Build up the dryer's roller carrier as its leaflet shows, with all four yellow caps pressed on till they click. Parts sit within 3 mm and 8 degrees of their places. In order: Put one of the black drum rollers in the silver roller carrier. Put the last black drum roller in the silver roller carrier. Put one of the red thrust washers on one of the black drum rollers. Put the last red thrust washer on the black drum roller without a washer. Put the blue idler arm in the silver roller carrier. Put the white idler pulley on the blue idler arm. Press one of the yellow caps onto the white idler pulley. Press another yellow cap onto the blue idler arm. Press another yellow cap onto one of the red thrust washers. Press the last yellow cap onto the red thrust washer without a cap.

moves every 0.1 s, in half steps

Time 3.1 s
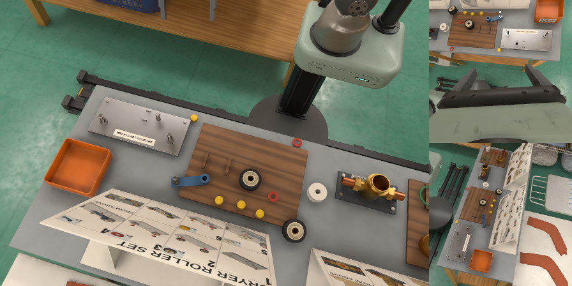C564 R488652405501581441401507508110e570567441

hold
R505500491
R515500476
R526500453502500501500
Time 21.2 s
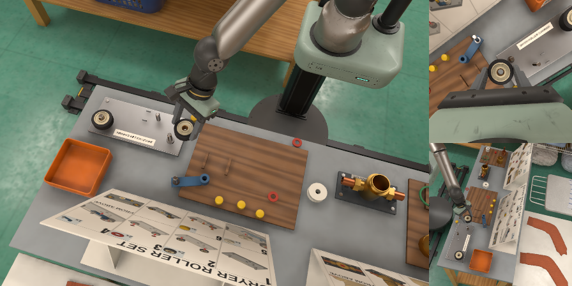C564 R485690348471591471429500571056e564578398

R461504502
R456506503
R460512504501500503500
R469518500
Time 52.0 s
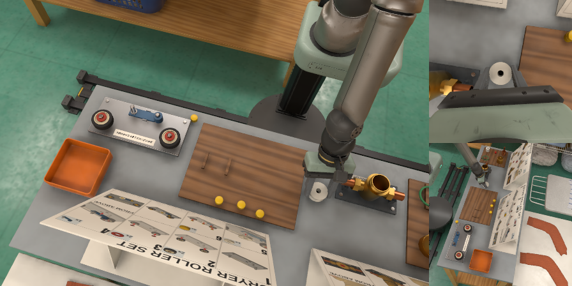C564 R575708311498591458400500505046e586579384

R484438507500506500500
R467424515500510500500
R441432527500514500500
R418454539500516500500
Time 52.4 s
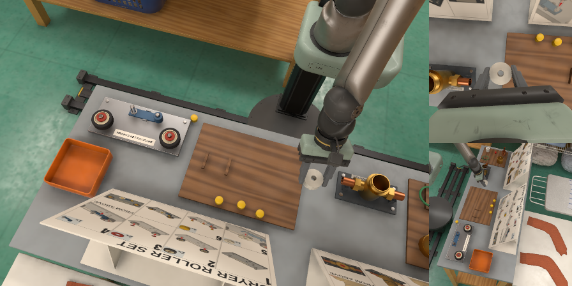C564 R565693315494591458401500513046e595572393

R403478544500518500500
R399494546500520500500
R399500546500522500500
R398500548502522501500e464502509
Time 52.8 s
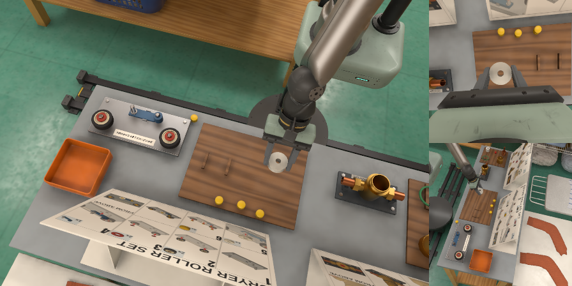C564 R542691326488591460404500529046e589571397

R398500548502524501500
R396500547500524500500
R399500546500524500500
R398500548500524500500
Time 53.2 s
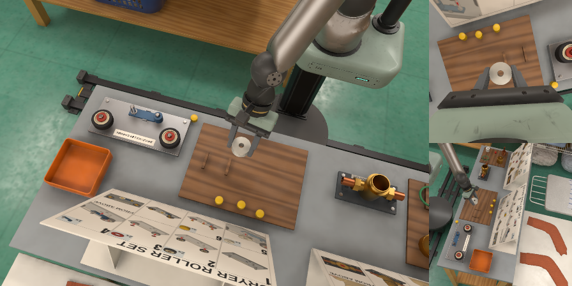C564 R520691336481591463411500546046e581572397

R398500548499526502500
R398500548499526502500
R399500546502524501500
R398500548502524501500
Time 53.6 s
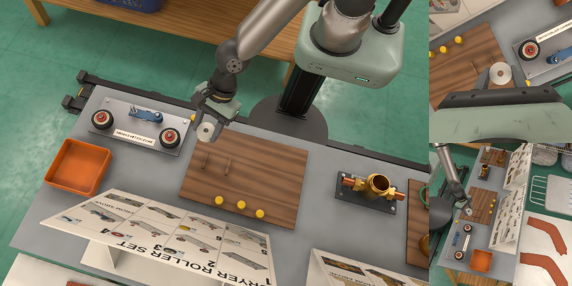C564 R497691346474591468421500562046e573576395

R400500549500524500500
R400498549499522502500
R398498548499520502500
R398500548500520500500
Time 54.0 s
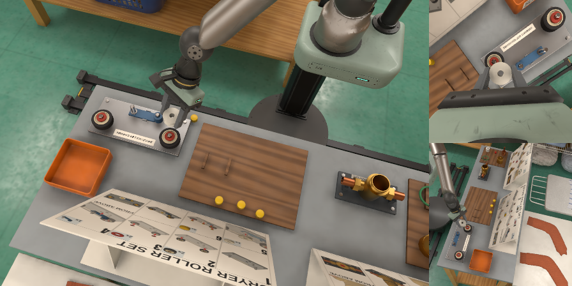C564 R474691357469591472433500574046e563582393

R400502549500520500500
R403502548502518501500
R408506542501514503500
R421510536499510502500
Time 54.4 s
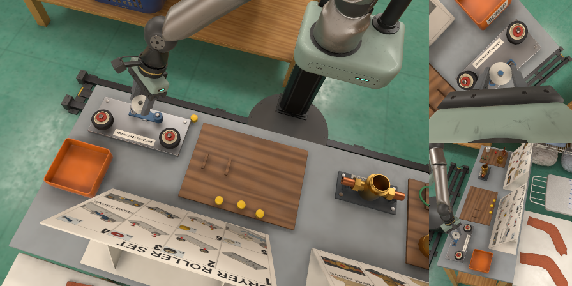C564 R453692367466591477443499582046e552591391

R447514526499508502500
R470514515e474518508
R488508504500502500500
R496502502
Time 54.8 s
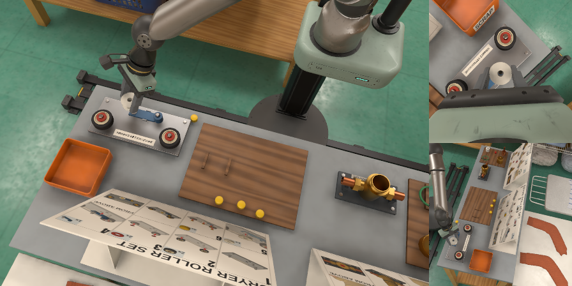C564 R447695370465591477445500584046e545595392

hold
hold
R500508500
R500516500
R500520500
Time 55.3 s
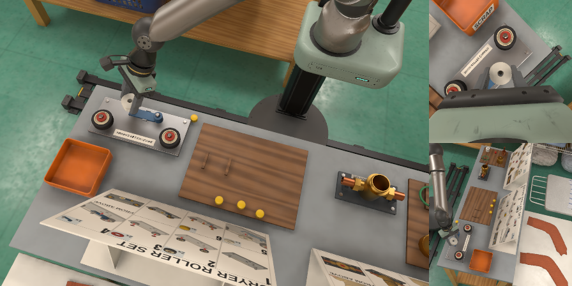C564 R447697370465591478445500584046e545596392

R501520498
R501524498
R500528500
R499528502
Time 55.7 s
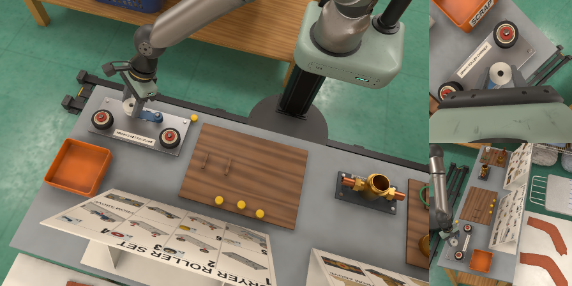C564 R447702370465591477445500584046e543598391

R501524503
R502514501
hold
hold
R500502500500498500514
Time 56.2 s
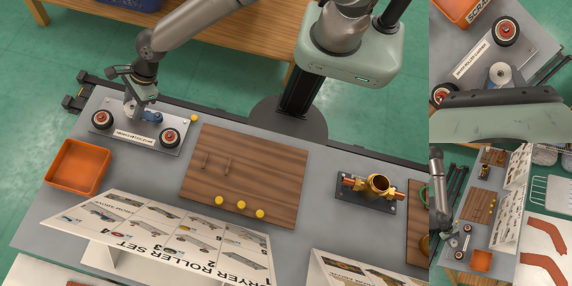C564 R447705370465591477445500584046e542599391

R500502500500498500510
R500502500500500500500
hold
R500490500
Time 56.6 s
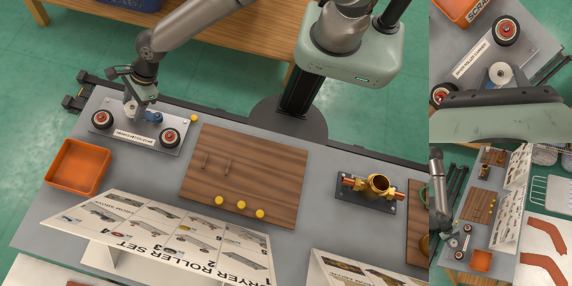C564 R447705370465591477445500583056e541600392

R500474500
R502454497
R506436494
R524440480500496500479
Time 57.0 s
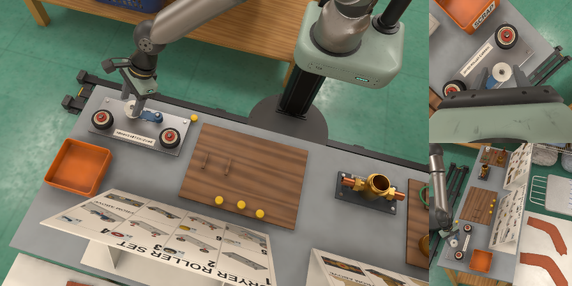C564 R448696369465591477445500583056e545595392

R553466455500490500500
R572490436500488500500
R577498432500486500500
R577500432500482500500
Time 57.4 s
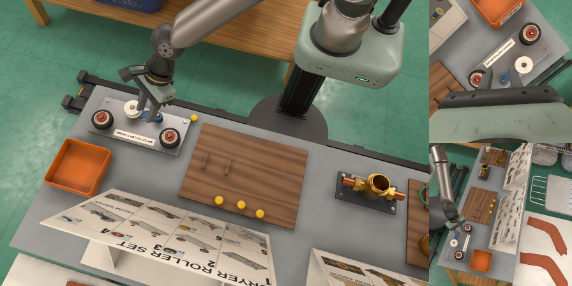C564 R460691359466591474439500579035e556589389

R577500432500480500500
R578500430500480500500
R578500433500480500500
R579502431500478500500
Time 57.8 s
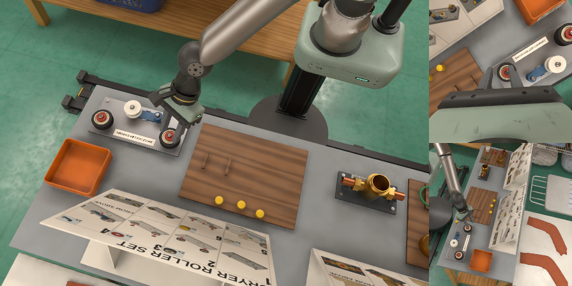C564 R479691342471590469426499568035e565585388

R579500431498478499500
R578500433498478499500
R578500433500478500500
R578500430500480500500
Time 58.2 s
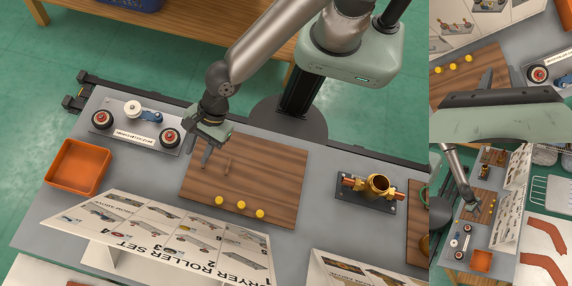C564 R495691329476590464417500556035e572582386

R578500430500480500500
R577502435500482500500
R577508435498482499500
R571518438498484499500
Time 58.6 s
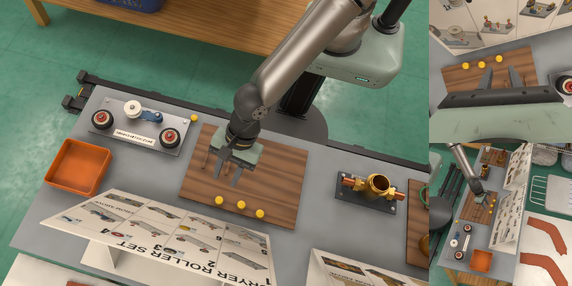C564 R515692312482590461409500541035e579583382

R560528448500488500500
R544532463500492500500
R520530482
R506520494
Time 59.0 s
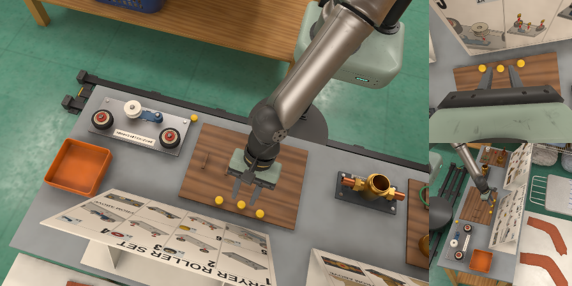C564 R524698304485590460406500535035e580586377

R503508499500498500500
Re490498505
hold
hold
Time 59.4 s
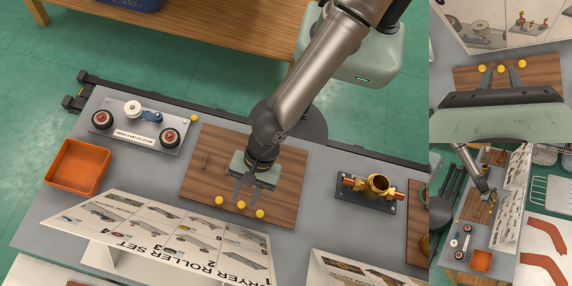C564 R524699304485590460406500535035e579586378

hold
R497508493
R495516490
R496528491
